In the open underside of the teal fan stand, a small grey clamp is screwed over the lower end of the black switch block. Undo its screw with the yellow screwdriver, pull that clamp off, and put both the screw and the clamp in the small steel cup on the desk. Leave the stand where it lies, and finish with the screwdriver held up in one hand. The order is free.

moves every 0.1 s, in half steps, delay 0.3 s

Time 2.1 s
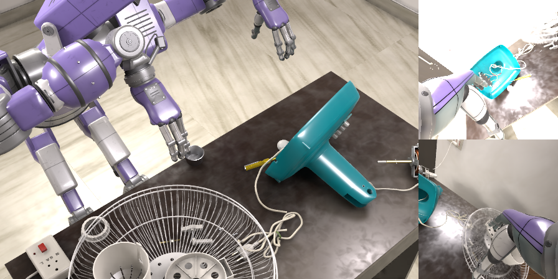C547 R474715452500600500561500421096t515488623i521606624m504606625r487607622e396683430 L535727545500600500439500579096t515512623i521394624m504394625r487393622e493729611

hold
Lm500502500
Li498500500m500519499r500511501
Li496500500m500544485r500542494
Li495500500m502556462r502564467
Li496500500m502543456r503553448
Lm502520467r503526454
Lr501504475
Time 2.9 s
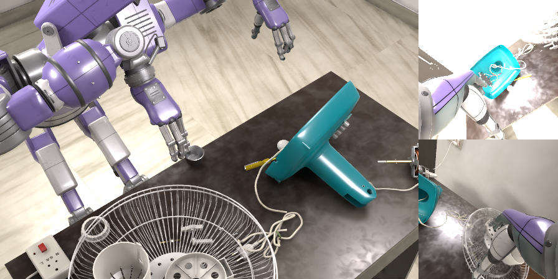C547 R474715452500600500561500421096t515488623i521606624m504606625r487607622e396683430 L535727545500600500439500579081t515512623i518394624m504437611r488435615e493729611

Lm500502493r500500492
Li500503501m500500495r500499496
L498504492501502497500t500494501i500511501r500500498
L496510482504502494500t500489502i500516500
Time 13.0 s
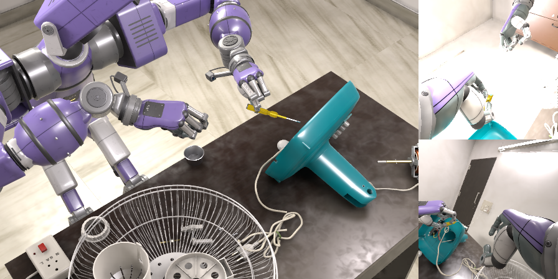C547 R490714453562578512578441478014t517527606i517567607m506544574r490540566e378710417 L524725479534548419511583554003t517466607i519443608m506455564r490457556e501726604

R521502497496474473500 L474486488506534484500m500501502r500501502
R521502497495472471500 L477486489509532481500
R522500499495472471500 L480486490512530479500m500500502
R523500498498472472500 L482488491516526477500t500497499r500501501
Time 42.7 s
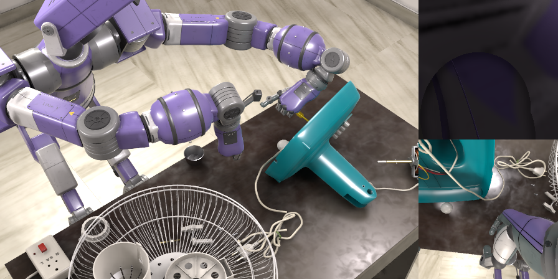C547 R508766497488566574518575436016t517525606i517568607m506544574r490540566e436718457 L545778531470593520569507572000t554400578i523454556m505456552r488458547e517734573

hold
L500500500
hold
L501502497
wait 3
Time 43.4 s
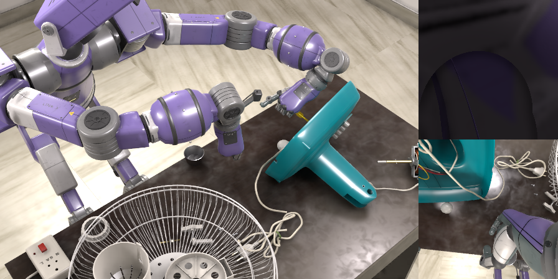C547 R508766497488566574518575436016t517525606i517568607m506544574r490540566e436718457 L545778531470593520569507572000t554400578i523454556m505456552r488458547e517734572

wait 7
L502500499
hold
L502498499
hold
hold
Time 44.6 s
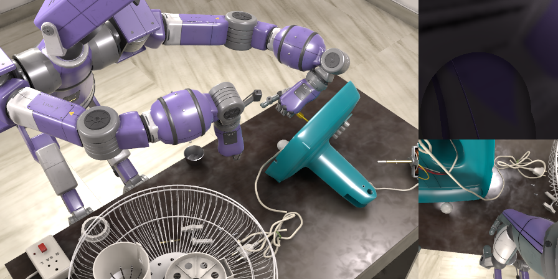C547 R508766497488566574518575436016t517525606i517568607m506544574r490540566e436718457 L545778531470593520569507572000t554400578i523454556m505456552r488458547e517734572

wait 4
L500502500
hold
hold
L502500499
hold
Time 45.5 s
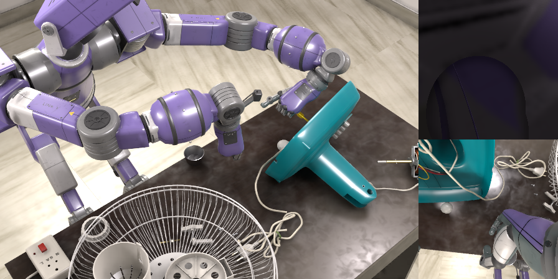C547 R508766497488566574518575436016t517525606i517568607m506544574r490540566e436718457 L545778531470593520569507572000t554400578i523454556m505456552r488458547e517734572

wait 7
L498498496495496504500
L495496494491492509500
L493496490485490516500
L492494488479486521500
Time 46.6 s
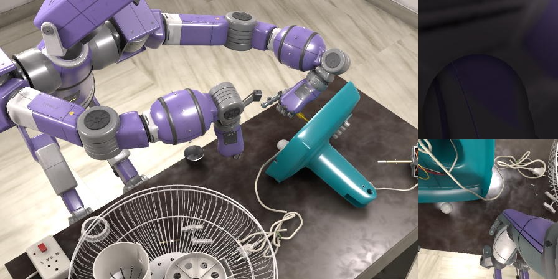C547 R508766497488566574518575436016t517525606i517568607m506544574r490540566e436718457 L545778531470593520569507572000t554400578i523454556m505456552r488458547e517734572

L491494486478484523500
L491492486478484523500
L491492485477484522500
L491492486477484522500
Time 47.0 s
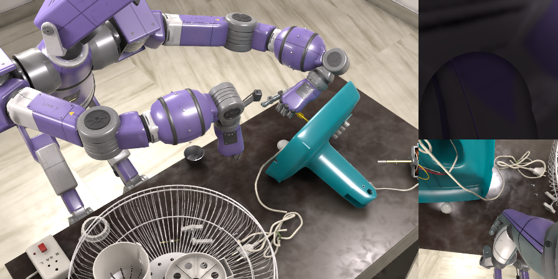C547 R508766497488566574518575436016t517525606i517568607m506544574r490540566e436718457 L543777528457590505560524576000t554400578i523454556m505456552r488458548e516736572

L493490485478482523500
L493488485476484524500
L495488485477484522500
L495488485477482522500
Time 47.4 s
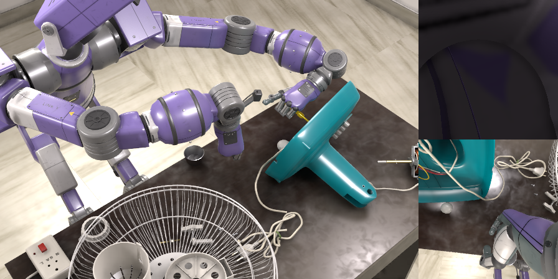C547 R508766497488566574518575436016t517525606i517568607m506544574r490540566e436718457 L541775524443581485545546576000t554400578i523455555m505456552r488458547e515740573

L498486486478482523500
L499484487479484525500
L500482487479484525500
L500482487480482523500
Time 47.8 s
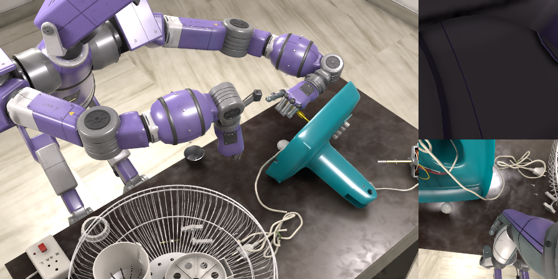C547 R508766497488566574518575436016t517525606i517568607m506544574r490540566e436718457 L539771520433564463524566571000t554400578i523455555m505456552r488458547e513743575

L501482488480482523500
L502482490480482523500
L503484492482484519500
L502488495488488512500
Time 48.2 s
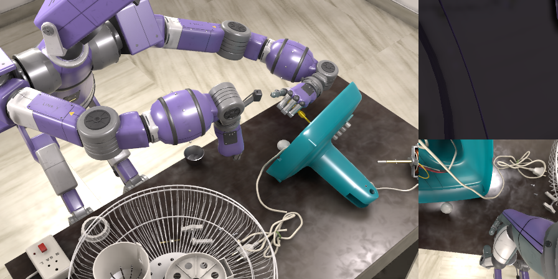C547 R508766497488566574518575436016t517525606i517568607m506544574r490540566e436718457 L539767517429548448505577563000t554400578i523455555m505456552r488458547e511747578

L501494497494494507500
hold
hold
hold
